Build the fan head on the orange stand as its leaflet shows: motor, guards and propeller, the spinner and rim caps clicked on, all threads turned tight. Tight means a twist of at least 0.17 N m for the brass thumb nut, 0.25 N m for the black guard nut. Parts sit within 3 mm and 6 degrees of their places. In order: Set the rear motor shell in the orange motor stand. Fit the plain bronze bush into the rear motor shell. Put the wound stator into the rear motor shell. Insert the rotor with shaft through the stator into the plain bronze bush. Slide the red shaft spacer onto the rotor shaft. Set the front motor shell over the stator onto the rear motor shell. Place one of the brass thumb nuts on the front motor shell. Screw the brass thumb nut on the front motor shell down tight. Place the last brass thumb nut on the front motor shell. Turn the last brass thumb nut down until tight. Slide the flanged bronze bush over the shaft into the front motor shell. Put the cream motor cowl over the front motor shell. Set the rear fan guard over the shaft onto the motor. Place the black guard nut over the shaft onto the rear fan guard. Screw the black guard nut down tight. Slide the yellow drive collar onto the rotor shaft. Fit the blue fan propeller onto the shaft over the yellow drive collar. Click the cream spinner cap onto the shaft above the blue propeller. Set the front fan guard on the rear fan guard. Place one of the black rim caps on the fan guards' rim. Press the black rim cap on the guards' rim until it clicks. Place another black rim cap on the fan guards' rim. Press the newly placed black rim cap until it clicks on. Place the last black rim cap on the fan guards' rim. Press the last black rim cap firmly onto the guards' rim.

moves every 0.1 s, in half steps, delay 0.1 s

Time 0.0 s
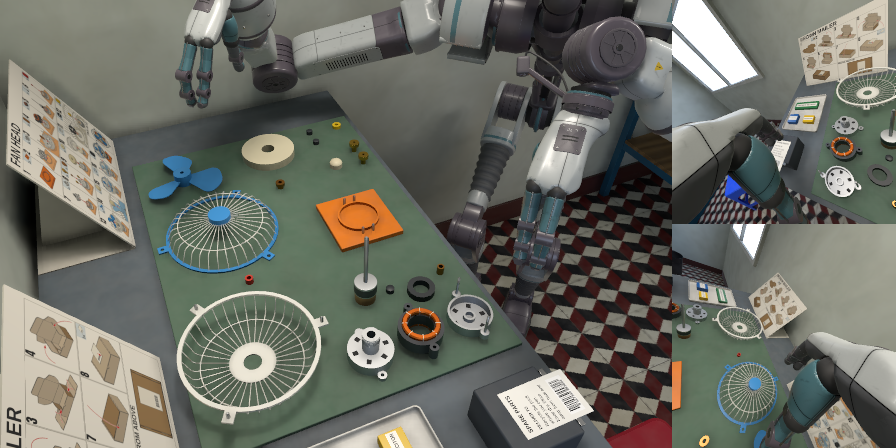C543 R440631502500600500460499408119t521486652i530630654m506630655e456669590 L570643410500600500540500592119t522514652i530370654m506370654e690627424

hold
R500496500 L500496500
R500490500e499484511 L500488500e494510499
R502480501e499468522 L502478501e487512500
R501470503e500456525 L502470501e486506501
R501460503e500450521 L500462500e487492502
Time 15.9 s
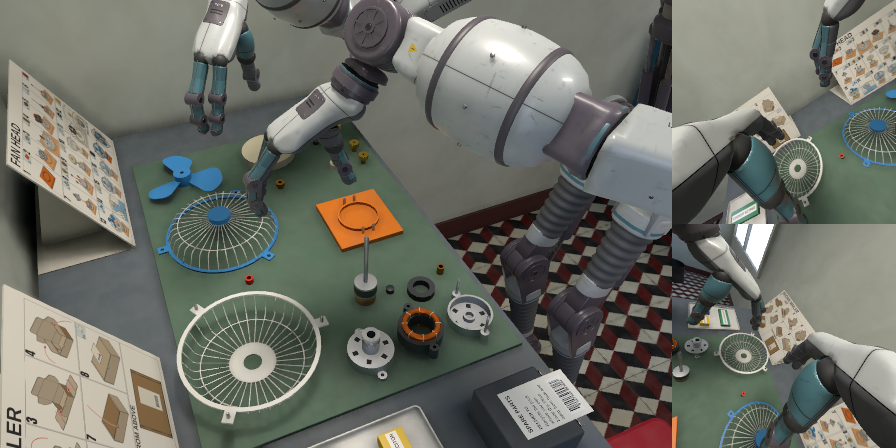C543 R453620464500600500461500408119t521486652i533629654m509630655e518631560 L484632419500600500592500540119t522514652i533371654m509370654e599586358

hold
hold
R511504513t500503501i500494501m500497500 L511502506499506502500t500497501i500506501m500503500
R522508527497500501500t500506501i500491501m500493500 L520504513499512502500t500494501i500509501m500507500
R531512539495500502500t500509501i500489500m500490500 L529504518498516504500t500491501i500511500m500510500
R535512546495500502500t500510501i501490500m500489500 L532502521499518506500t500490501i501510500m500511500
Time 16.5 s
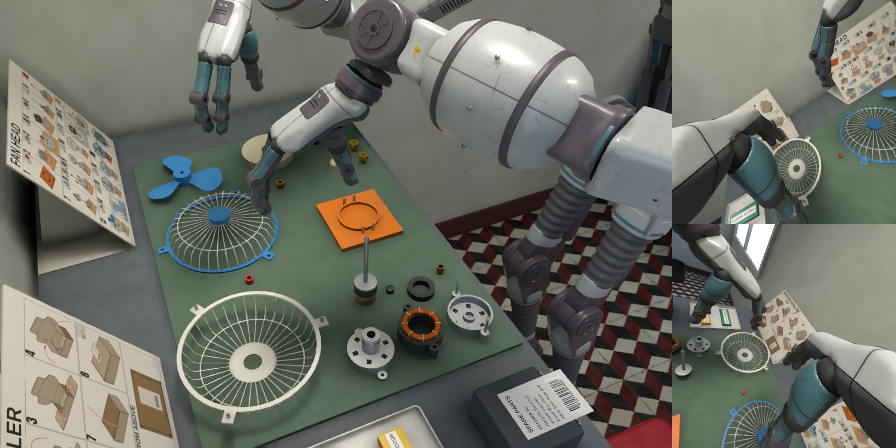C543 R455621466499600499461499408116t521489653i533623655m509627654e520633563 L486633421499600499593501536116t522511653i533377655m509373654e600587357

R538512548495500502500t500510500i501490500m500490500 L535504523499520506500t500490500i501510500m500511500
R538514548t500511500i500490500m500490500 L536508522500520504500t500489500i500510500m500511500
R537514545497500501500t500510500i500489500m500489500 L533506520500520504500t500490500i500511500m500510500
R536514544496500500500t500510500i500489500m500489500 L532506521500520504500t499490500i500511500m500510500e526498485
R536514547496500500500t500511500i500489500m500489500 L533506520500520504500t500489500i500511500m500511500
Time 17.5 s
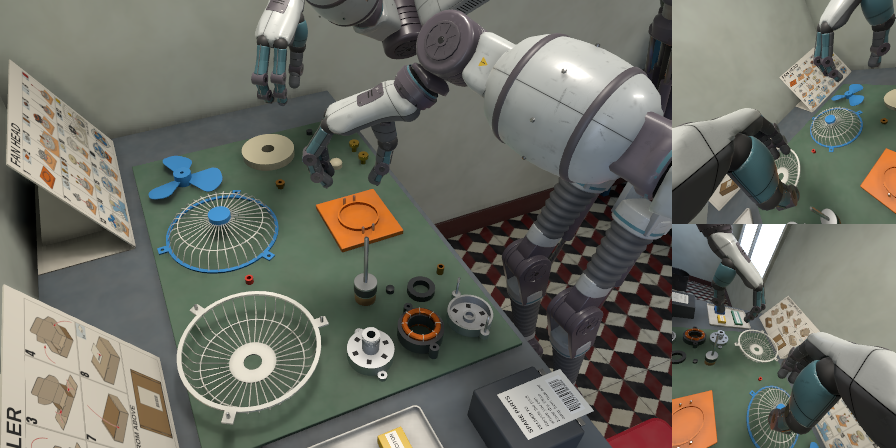C543 R473628490495599490462489408051t522520654i534590655m509593655e537647590 L502635432490599499599510502051t521480654i534410655m509407654e615589350

R536516547496500500500t500506499i499494499m500496499 L533508522502520505500t500494499i499506499m500504499
R536516547495500502500t500500499i500499500m500498500 L533506522502520505500t500500499i500501500m500502500
R536514547t500501500m501500500 L534506521503520504500t500499500m501500500
R536518547497500501500t501510498i500496499m500496499 L534508521503520504500t501490498i500504499m500504499e528496490
R536516547497500501500t500500501i500501500m500499500 L533508520503520504500t500500501i500499500m500501500
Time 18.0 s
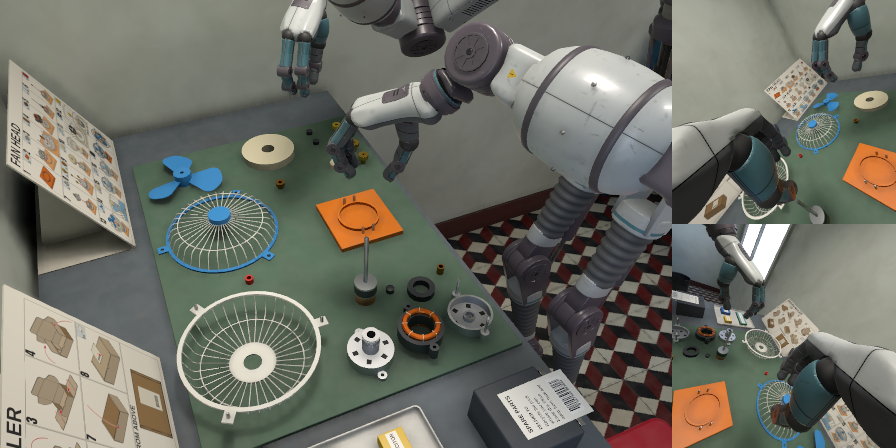C543 R482632502494599486462484409042t522526653i534588654m509589654e549652602 L511637438485599502598515484042t521474653i534412654m509411654e622591347

R537516545495500502500t500501500i500499500 L533508520502520505500t500499500i500501500
R536518547t499496501i500503501m500502501e559518538 L533512520502520505500t499504501i500497501m500498501
R536518544496500500500e559516534 L533510520503520504500
R530518537 L529512518503518504500
R522518527497500501500 L522512514501514503500
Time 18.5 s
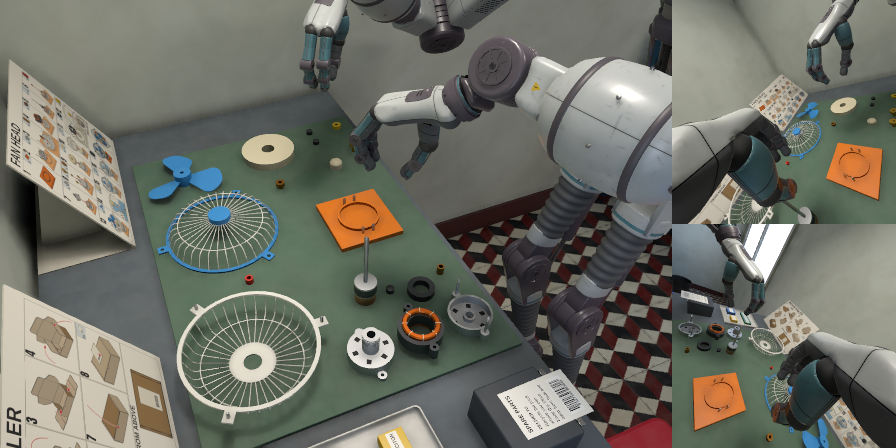C543 R491636514492598482462480410039t522528653i533588655m509588655e564656614 L519639444481598506593520468040t521472653i533412655m509412654e629591345

R512512516 L513510509502508501500
hold
hold
hold
hold
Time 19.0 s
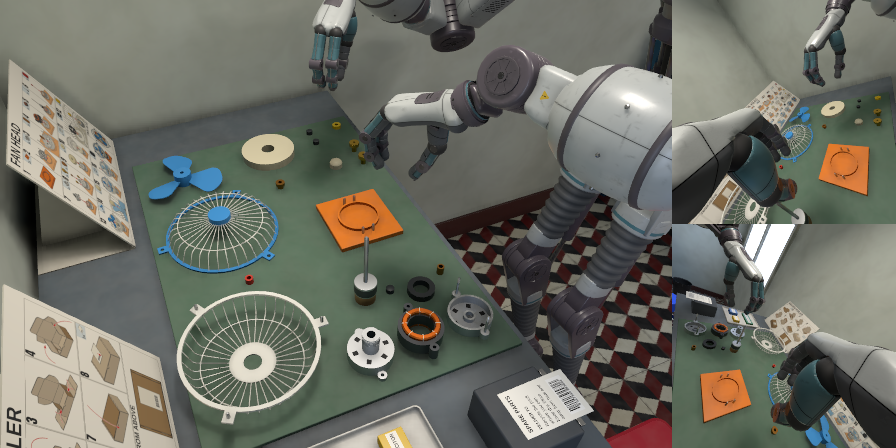C543 R494638518492598480462479410040t521528653i533588655m509588655e570657617 L522641446480598508590521462040t521472653i533412655m509412655e632591344

hold
R493516501 L509512491499500497500t500501500i500499500m500499500
R483532498 L520526479t500505500i500495500m500495500
R471556496 L532544465498500495500t500508500i500492500m500492500
R463568494 L542554455497500494500t500510500i500490500m500490500
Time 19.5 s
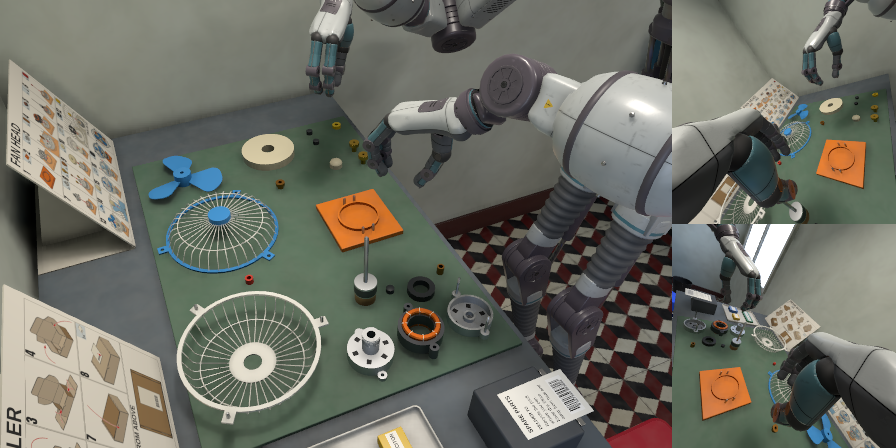C543 R491643518492598481462479410040t521528653i533588655m509588655e571658617 L524644443482598508590520462045t521475653i533409655m509409655e634592344

R455586494e516522479 L552566446495502493500t500511500i500489500m500489500
R451592494e513524475 L555570443496502491500t500512500i500489500m500489500
R450596496e511522474 L556574442496500491500t500512500i500489500m500489500
R452594497e509518475 L556572442498500492500t500512500i500489500m500489500
R454588496e506516476 L556574442498502492500t500511500i500489500m500489500
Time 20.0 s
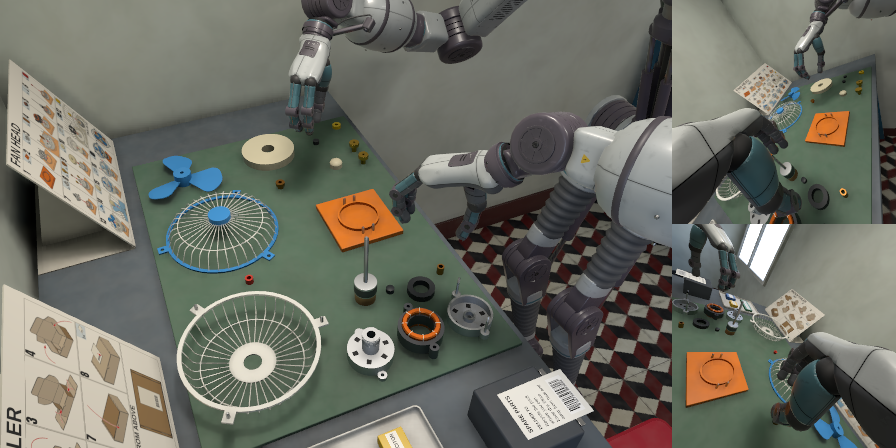C543 R480665516493598481462479410040t521528653i533588655m509588655e574662612 L538661429489599504591512461080t521492653i533392655m509392655e651592341

R462580495e503514477 L556574442496502491500t500508500i500492500m500492500
R472562497e502512483 L552572449496500491500
R483542498 L545564454498500492500
R491520500 L532550465498500495500
L521536477497500496500
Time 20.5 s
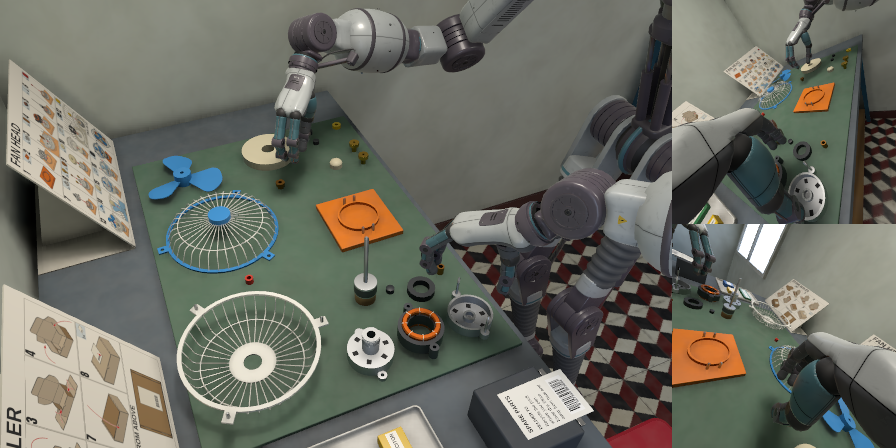C543 R472681515492598481462479410040t521528653i533588655m509588655e574666607 L552679416496600502591505460099t521502653i534382655m509382655e665591340

R500500500 L511518492
L504508497
hold
hold
L500514500
L500530500e490506502
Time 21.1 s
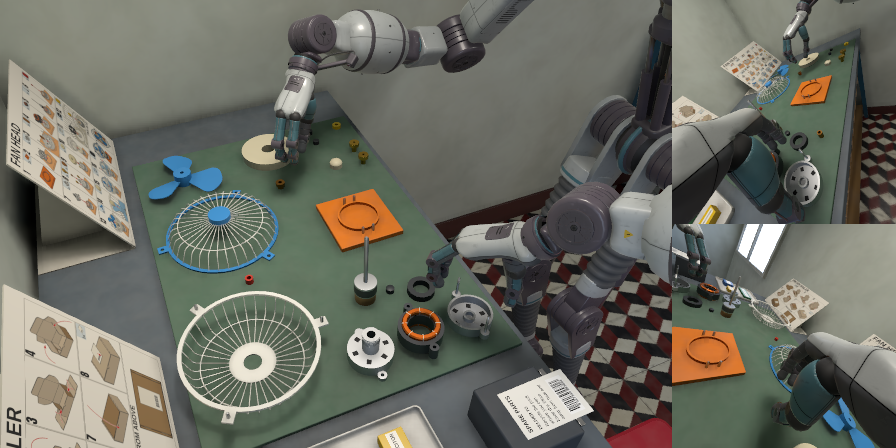C543 R472681515492598481462479410040t521528653i533588655m509588655e575666607 L554683414497600501591504459099t521502653i534382655m509382655e668591340

L502544501
L499544502
L502548501
L500544500
L500540500
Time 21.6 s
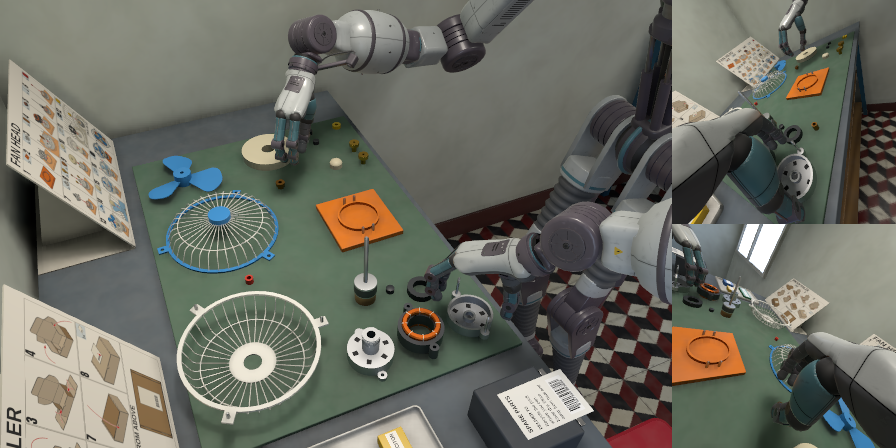C543 R472682515492598481462479410040t521528653i533588655m509588655e575666607 L554693414497600501591503459099t521502653i534382655m509382655e665595341

L500534500
L500520500
hold
hold
Lt500499500m500501500
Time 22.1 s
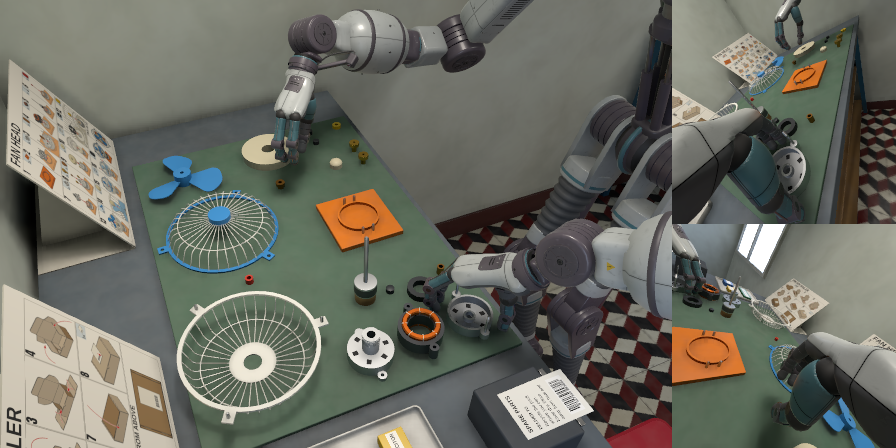C543 R472681515492598481462479410040t521528653i533588655m509588655e575666607 L554699414497600501591504459099t521502653i534382655m509382655e664599342

Lt500496500i500503500m500505500
hold
Lt500496500i500503500m500505500
Lt500496500i500503500m500505500
Lt500496500i500503500m500505500
Lt500496500i500503500m500505500
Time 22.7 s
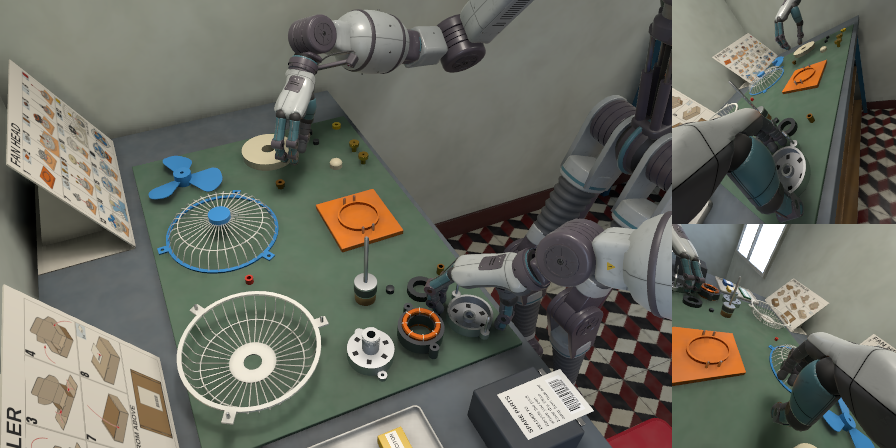C543 R472681515492598481462479410040t521528653i533588655m509588655e575666607 L554699414497600501591504459088t521496653i533387655m509389655e664599342

Lt500496500i500503500m500505500
Lt500496500i500504500m500505500
Lt500496500m500505500
Lt500501500i500504500m500505500
Li500504500m500500499
Li500504500
Li500504500m500499500
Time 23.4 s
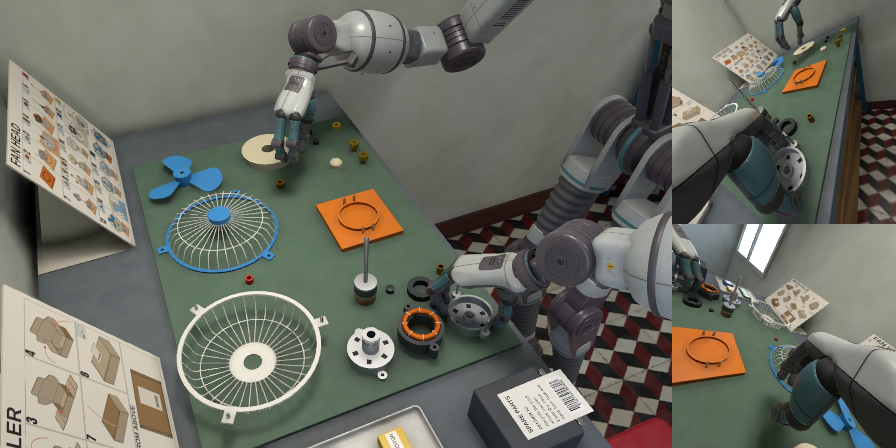C543 R472681515492598481462479410040t521528653i533588655m509588655e575666607 L554700414497600501591504459077t521493653i533394655m509396654e664599342

Li500504500
Li500504500
Lt500496500i500501500m500502500
Lt501488500i500503500m500505499
Lt501482499i500506499m500508498
Lt501482499i499508499
Lt501482499i499511499m500510499
Lt500482499
hold
